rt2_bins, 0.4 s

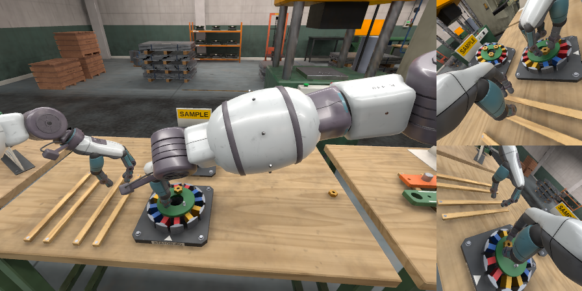R 644 191 83, 6 -3 -100, 81 59 3, 8, tips 24 39 153, 25 79 155, 9 56 79. L 720 372 76, 0 0 -100, -64 77 0, 31, tips 22 -32 153, 34 -83 155, 9 -84 154. Base. Head 4 32. Camera 238 6 520, 85 6 -53, 7 -100 0

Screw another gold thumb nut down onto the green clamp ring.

0 128 128 133 128 129 122 255 128 128 128 128 128 128 128 128 128 128 128 128 128 128 128 188 128 128 128 128 128 128 128 128 128 128 128 128 128 128
